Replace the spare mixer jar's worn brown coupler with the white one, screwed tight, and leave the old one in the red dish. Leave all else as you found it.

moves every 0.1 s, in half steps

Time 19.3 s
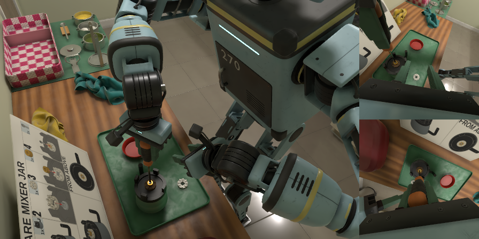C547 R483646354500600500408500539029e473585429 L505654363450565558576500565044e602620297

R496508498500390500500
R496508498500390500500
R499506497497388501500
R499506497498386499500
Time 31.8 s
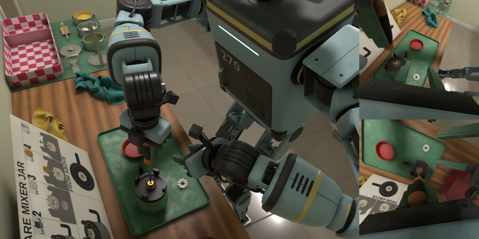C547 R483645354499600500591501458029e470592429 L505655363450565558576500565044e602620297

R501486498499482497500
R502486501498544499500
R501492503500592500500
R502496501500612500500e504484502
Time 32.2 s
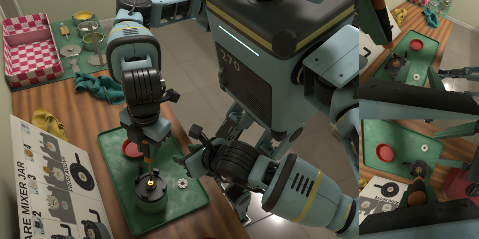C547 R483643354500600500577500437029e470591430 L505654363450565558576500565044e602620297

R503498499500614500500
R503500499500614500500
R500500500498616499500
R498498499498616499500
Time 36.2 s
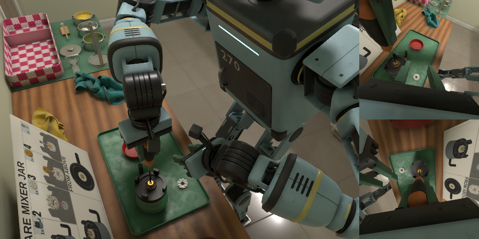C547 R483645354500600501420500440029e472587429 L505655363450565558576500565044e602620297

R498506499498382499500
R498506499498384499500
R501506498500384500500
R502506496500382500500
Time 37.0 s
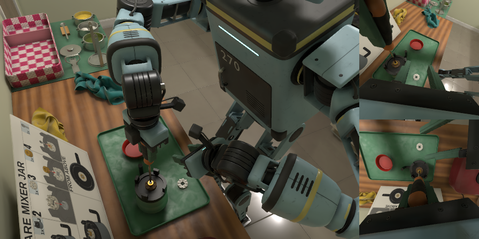C547 R483645354500600500574500433029e471591429 L505655363450565558576500565044e602620297

R504504497500390500500
R503496499498430499500
R503488499499482497500
R503486499499544497500
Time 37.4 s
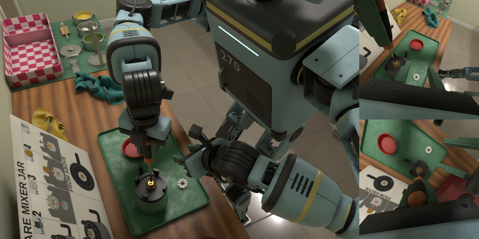C547 R483644354500600500592500462029e471592429 L505655363450565558576500565044e602620297

R502490501500592500500
R502496501500612500500
R503498499500616500500e504486500
R501500498500616500500
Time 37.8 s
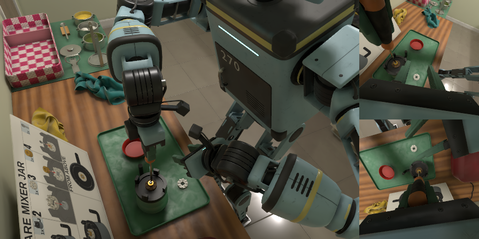C547 R484643354500600500533500406029e471589429 L505654363450565558576500565044e602620297

R501500498498616499500
R500500500498616499500
R498498499500616500500
R498500499500614500500e506482501
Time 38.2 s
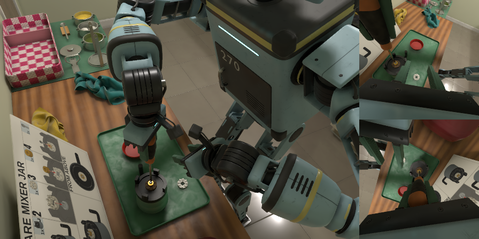C547 R483643353500600500449500414029e472587429 L505655363450565558576500565044e602620297

R501500498500614500500
R499498497498616499500
R498500499498616499500
R497500501500616500500
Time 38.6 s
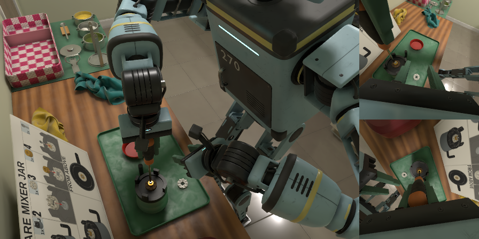C547 R483643353500600500401500484029e473584429 L505655363450565558576500565044e602620297

R500500500500616500500
R498500499500616500500
R498498499500616500500
R498498499500614500500
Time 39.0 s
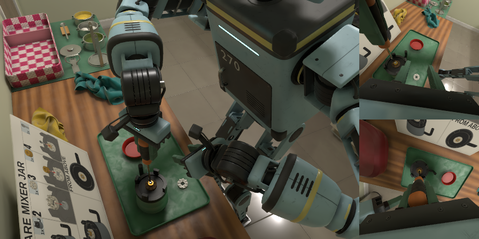C547 R483643353500600500418500558029e474582429 L505655363450565558576500565044e602620297

R499500502500614500500e508480502
R499500502500616500500
R499498502498616499500
R499500502498616499500
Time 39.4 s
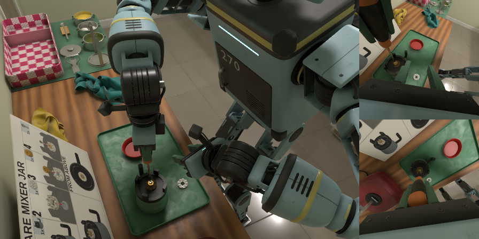C547 R483643353500600500492500600029e476578429 L505655363450564558576500565044e602620297

R499500502500608500500
R502500501500568500500
R500498500500524500500
hold
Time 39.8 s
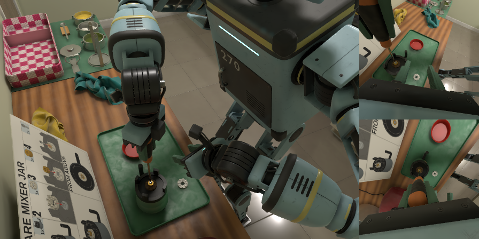C547 R483643353500600500543500590029e477575429 L505655363450564558576500565044e602620297

hold
R500512500
R502520501500492500500
R502516501500452500500
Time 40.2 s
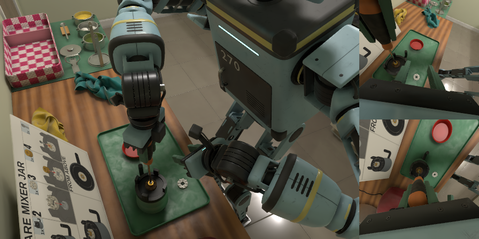C547 R483645354500600500536500593029e476577429 L505655363450565558576500565044e602620297

R500504500500408500500
R500504500502386501500e493516501
R500504500502382501500
R500504500500384500500
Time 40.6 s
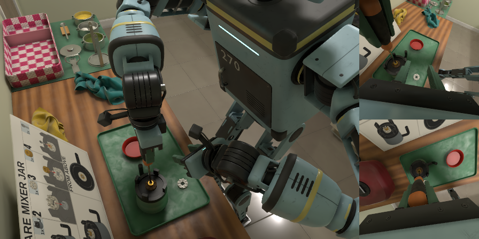C547 R483645353500600500455500590029e475580429 L505655363450565558576500565044e602620297

R499504502500384500500
R499504502500382500500
R500504500502382501500
R500504500502384501500
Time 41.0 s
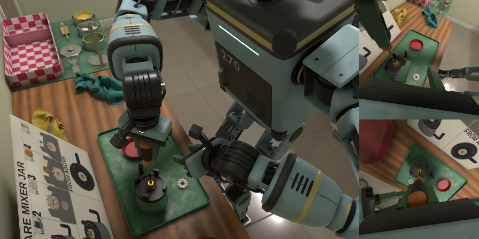C547 R483645354500600500403500523029e473584429 L505655363450565558576500565044e602620297

R500504500500382500500
R497504501500384500500e495510502
R498504499500384500500
R500504500500382500500
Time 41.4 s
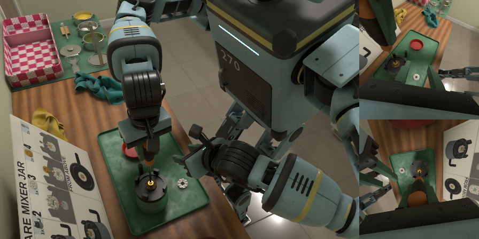C547 R483645354500600500420500440029e472586429 L505655363450565558576500565044e602620297

R500504500500382500500
R500504500500384500500
R500504500500382500500
R501504498500382500500
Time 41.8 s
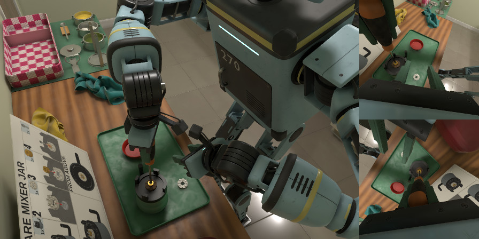C547 R483645354500600500495500400029e471589430 L505655363450565558576500565044e602620297

R501504498500382500500
R501504498500382500500
R501504498500382500500
R501504498500382500500
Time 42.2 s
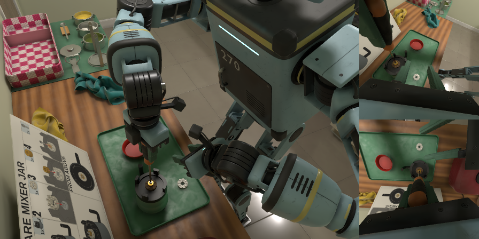C547 R483645354499600500574500433029e471591429 L505655363450565558576500565044e602620297

R501504498500390500500
R500496500501430498500
R500488500501482498500
R502484501498544499500e502482501
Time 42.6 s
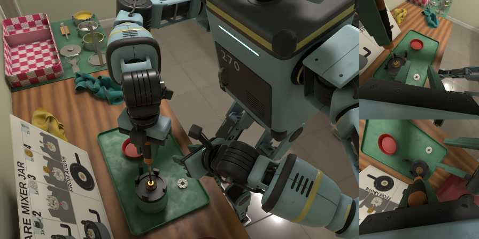C547 R483644354500600500592500462029e471592429 L505655363450565558576500565044e602620297

R504490500498592499500e502482501
R503496499500612500500e504486502
R502500501500616500500
R500496500500616500500
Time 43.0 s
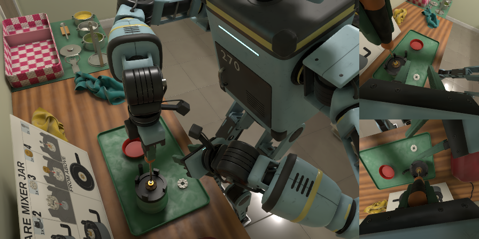C547 R483643354500600500534500406029e471588430 L505654363450564558576500565044e602620297

R500500500498616499500
R501500498498616499500
R499500497500616500500
R499500497500614500500
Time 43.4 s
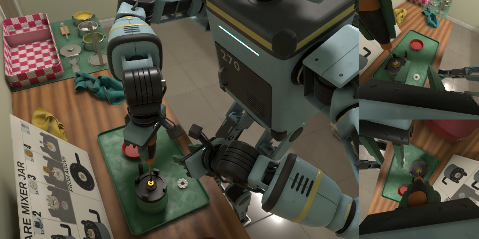C547 R483643353500600500449500414029e472587429 L505655363450565558576500565044e602620297

R500500500498616499500e504480500
R500498500498616499500
R497498501500616500500
R498500499500614500500
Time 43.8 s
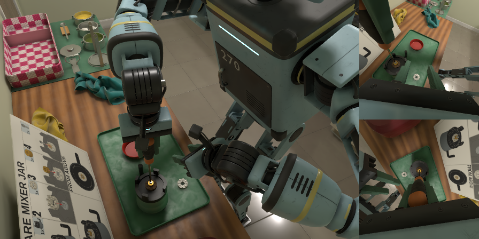C547 R483643353500600500401500485029e473583429 L505655363450565558576500565044e602620297

R498500499500616500500
R500500500498616499500
R500498500498616499500
R499500502500616500500
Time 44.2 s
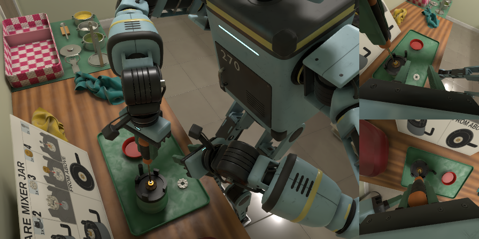C547 R483643353500600500425500566029e474581429 L505655363450565558576500565044e602620297

R497500501500616500500
R500498500500614500500e512478499
R500498500500614500500
R500500500500616500500
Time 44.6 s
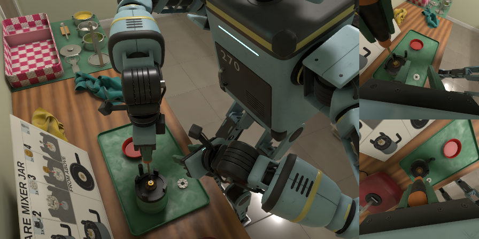C547 R483643353500600500503500600029e476577429 L505655363450565558576500565044e602620297

R499500502498608499500
R499498502500568500500
R499498502500524500500
hold
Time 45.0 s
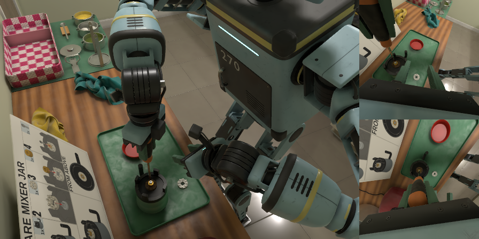C547 R483643354500600500543500590029e477574429 L505655363450565558576500565044e602620297

R500500500500500500500
hold
R501504498
R501508498
R501514498
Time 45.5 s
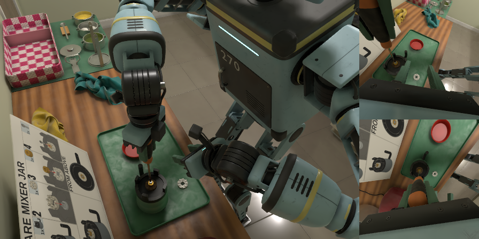C547 R483644353500600500543500590029e477575429 L505655363450565558576500565044e602620297

R502516501500492500500
R502510501500452500500
R500504500500408500500
R500504500500388500500
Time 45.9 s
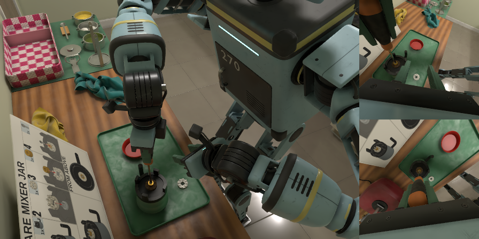C547 R483645353500600500498500600029e476577429 L505655363450565558576500565044e602620297

R500504500500384500500
R500504500500382500500
R499504502500382500500e492514498
R499504502502382501500
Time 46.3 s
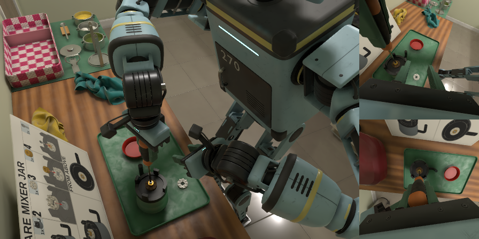C547 R483645354500600500422500563029e474581429 L505655363450565558576500565044e602620297

R500506500502384501500
R498506499502382501500
R497506501500382500500
R497506501500384500500
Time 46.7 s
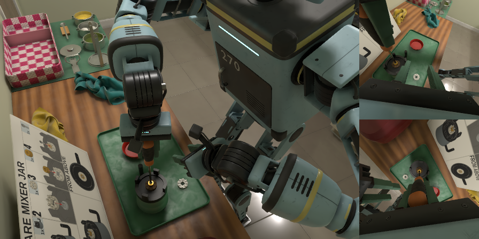C547 R483645354500600500402500480029e473584429 L505655363450565558576500565044e602620297

R498506499500384500500
R498506499500382500500
R498506499500382500500
R500506500500384500500
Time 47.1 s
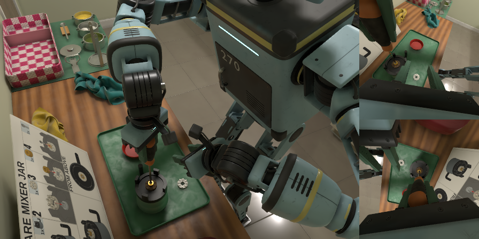C547 R483645354500600500453500412029e472588429 L505655363450565558576500565044e602620297

R500506500500384500500e498508499
R500506500500384500500
R501506498500384500500
R501506498500382500500
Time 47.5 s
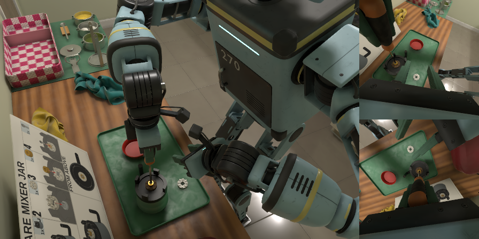C547 R483645354500600500537500407029e471589430 L505655363450565558576500565044e602620297

R501504498500382500500
R500504500500382500500
R500502500500390500500
R500484500501430498500
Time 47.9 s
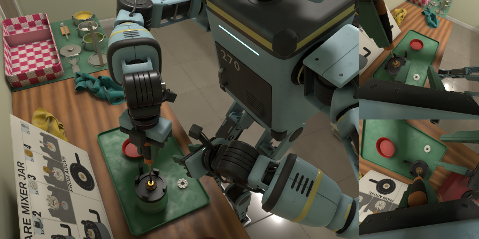C547 R483645354500600500593500463029e471591430 L505655363450565558576500565044e602620297

R501466498
R503470499500496500500
hold
hold
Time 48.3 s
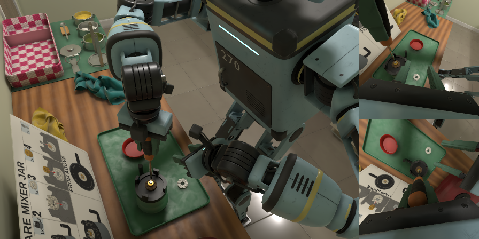C547 R483640354500600500595500468029e471589429 L505654363450565558576500565044e602620297

hold
R495498511
R492494527
R488490550
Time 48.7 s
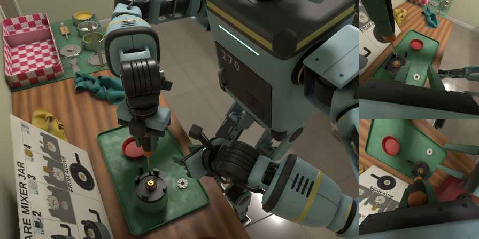C547 R482639358500600500595500468029e469589432 L505655363450564558576500565044e602620297

R485490570
R483494592e446486581
R483498607e445488593
R486500619e447492608 L494506499495502496500
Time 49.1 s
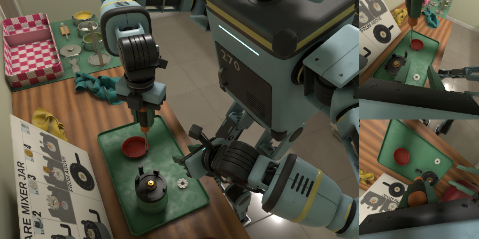C547 R479638375499600499595500468029e458586449 L505655363450564558576500565044e602620297

R487504626 L486512496487506490500
R487504631 L473520492475508484500
R487506631 L461530488466510478500
R487506631 L456532486462514473500
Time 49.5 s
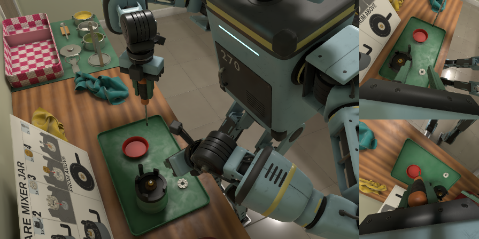C547 R476639407499600499595500467029e449587475 L498660361464581546581502559044e589621297

R486506628e492506629 L456532486458514471500
R488506625e503506630 L455532483456514471500
R490504615e512512620 L455532483456514471500
R491504589e515512595 L457530484457514473500
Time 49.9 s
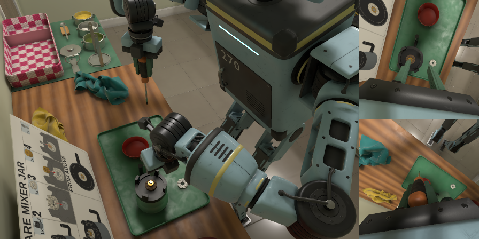C547 R474641430499600499595500467029e450589503 L489666358485596523586502550044e563618303

R493502557 L461524484463512476500
R498502528 L471520486472508480500e432480537
L480512491481506489500
L491506496491504496500
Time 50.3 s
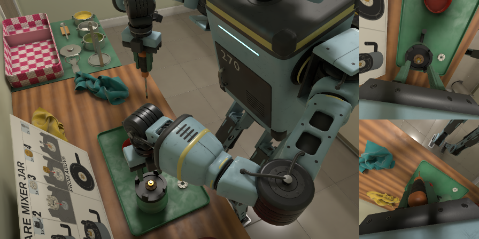C547 R474641438500600500595500468029e452590511 L482671355500600501590500543044e548614311

hold
hold
hold
L501510498500498500500
L501524498
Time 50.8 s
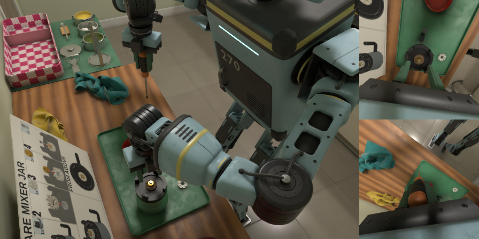C547 R474641438500600500595500467029e452590511 L482672355500600500590500544044e548614312

L501538498500496500500
L501544498
L501542498500498500500
L500536500
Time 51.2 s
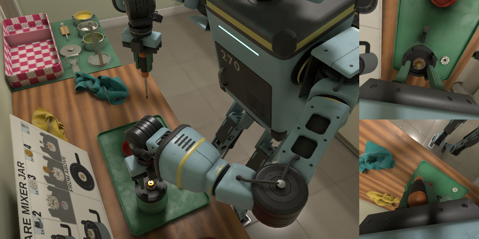C547 R474641438500600500595500467029e452591511 L483681354500600500589500546044e548619312

L500526500
L500516500
L500508500
hold
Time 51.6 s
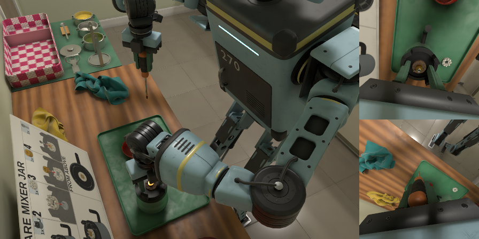C547 R474641438500600500595500467029e452590511 L483685355500600500589500545044e548621313

L500500500
hold
L500500500500500500460
L500500500500500500460
L500500500500500500460
L500500500500500500466
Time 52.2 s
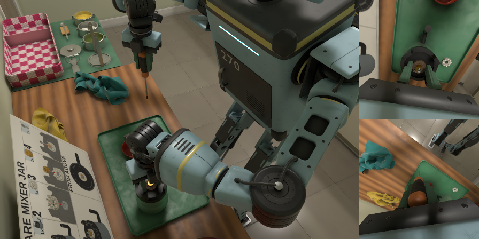C547 R474641438500600500595500467029e452591511 L483685355500600500589500545033e548621313

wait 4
L500498500
L500496500
L500494500
L500494500
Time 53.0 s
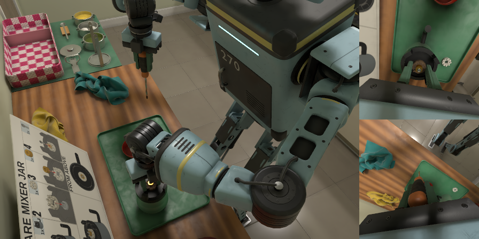C547 R474641438500600500595500467029e452591511 L483684355500600500589500545033e548621313

L500494500
L500494500
hold
hold
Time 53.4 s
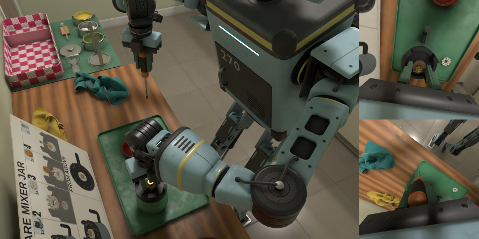C547 R474641438500600500595500467029e452591511 L483683355500600500589500545033e548620312

hold
L500494500
L499488502
L496474509
L492464521
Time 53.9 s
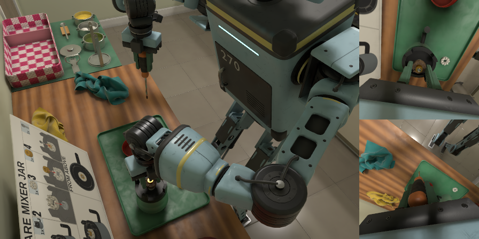C547 R474641438500600500595500467029e452591511 L482681355500600500589500546033e547619313

L481466549e465480523
L469478576e445486542
L459488596e433494559
L456496603
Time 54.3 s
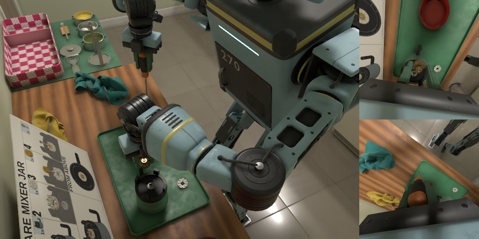C547 R474641438500600500595500467029e452591511 L476675370500600500589500546033e537616321

L454496607
L458500604
L464518591
L470536572
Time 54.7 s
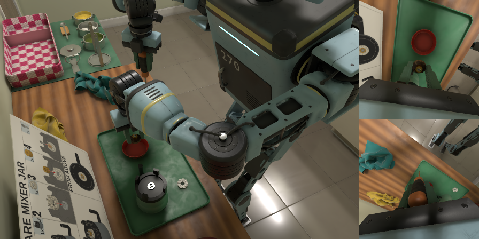C547 R474641438500600500595500467029e452591511 L468676393500600500589500545033e524618339

L479558550
L486568531e489528537
L491558518
L496536509
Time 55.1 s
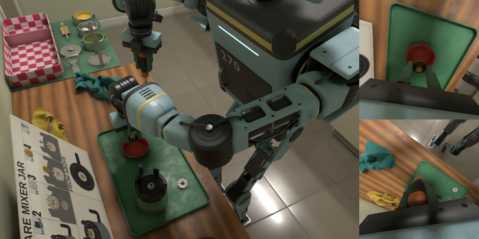C547 R474641438500600500595500467029e452591511 L464688401500600500589500546033e521624348

L500518504500500500500
hold
hold
L500508500
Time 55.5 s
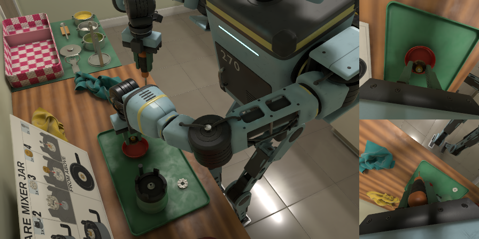C547 R474641438500600500595500467029e452591511 L464691401500600500589500546033e521625349

L502518501
L504530502
L504536502
L502536501
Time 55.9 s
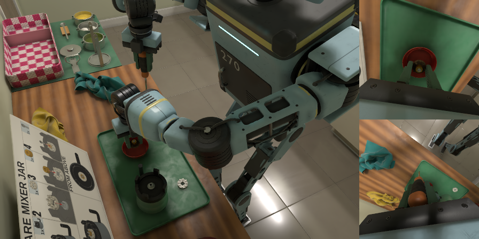C547 R474641438500600500595500467029e452591511 L465696402500600500589500545033e521628350

L502530501
L500526500
L500520500
L500514500
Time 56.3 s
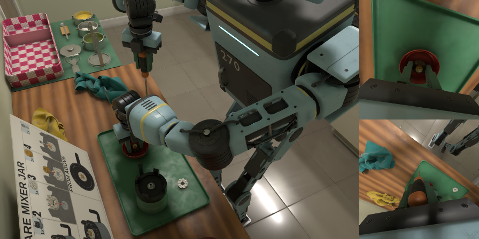C547 R474641438500600500595500467029e452591511 L465702402500600500589500546033e522632351

L500508500
hold
hold
L500506500500500500511
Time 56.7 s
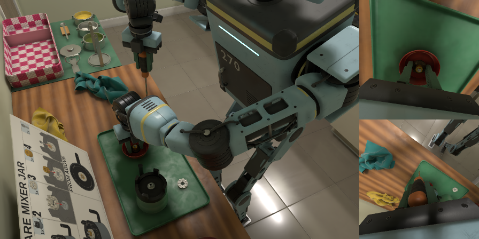C547 R474641438500600500595500467029e452591511 L465703402500600500589500546034e522632351

hold
hold
hold
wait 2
L501500498
